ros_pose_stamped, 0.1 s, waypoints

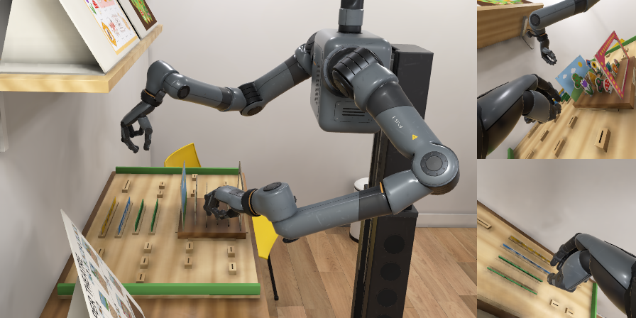R 628 -19 223, -17 -1 -98, 98 4 -17, 15, tips 17 28 123, 25 59 125, 6 59 124, -12 33 67. L 374 238 123, 41 -34 -85, -66 54 -53, 5, tips 19 -52 119, 26 -73 125, 6 -73 125, -12 -33 68. Base. Camera 301 1515 704, 2 -95 -31, -100 -3 3
right_pose: {position: {x: 0.6279, y: -0.0192, z: 0.2231}, orientation: {x: -0.688, y: -0.720, z: 0.063, w: 0.059}}
right_gripper: {position: 0.0148}
right_thumb: {thumb_x: 0.0171, thumb_y: 0.0277, thumb_z: 0.1233}
right_index: {index_x: 0.0246, index_y: 0.0589, index_z: 0.1246}
right_middle: {middle_x: 0.0056, middle_y: 0.0590, middle_z: 0.1242}
right_ring: {ring_x: -0.0125, ring_y: 0.0333, ring_z: 0.0675}
left_pose: {position: {x: 0.3736, y: 0.2378, z: 0.1232}, orientation: {x: -0.411, y: 0.869, z: -0.249, w: 0.118}}
left_gripper: {position: 0.0048}
left_thumb: {thumb_x: 0.0193, thumb_y: -0.0517, thumb_z: 0.1189}
left_index: {index_x: 0.0259, index_y: -0.0732, index_z: 0.1247}
left_middle: {middle_x: 0.0056, middle_y: -0.0730, middle_z: 0.1246}
left_ring: {ring_x: -0.0124, ring_y: -0.0332, ring_z: 0.0677}
base: {forward: 0.0000, left: 0.0000, turn_left: 0.000}

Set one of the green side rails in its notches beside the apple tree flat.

right_pose: {position: {x: 0.6301, y: -0.0183, z: 0.2180}, orientation: {x: -0.686, y: -0.723, z: 0.062, w: 0.057}}
right_gripper: {position: 0.0145}
right_thumb: {thumb_x: 0.0173, thumb_y: 0.0278, thumb_z: 0.1225}
right_index: {index_x: 0.0244, index_y: 0.0583, index_z: 0.1237}
right_ring: {ring_x: -0.0122, ring_y: 0.0331, ring_z: 0.0679}
left_pose: {position: {x: 0.3750, y: 0.2375, z: 0.1227}, orientation: {x: -0.418, y: 0.866, z: -0.250, w: 0.117}}
left_gripper: {position: 0.0053}
left_thumb: {thumb_x: 0.0192, thumb_y: -0.0520, thumb_z: 0.1189}
left_index: {index_x: 0.0261, index_y: -0.0734, index_z: 0.1248}
left_middle: {middle_x: 0.0056, middle_y: -0.0727, middle_z: 0.1245}
left_ring: {ring_x: -0.0122, ring_y: -0.0330, ring_z: 0.0681}
base: {forward: -0.0003, left: 0.0000, turn_left: 0.000}
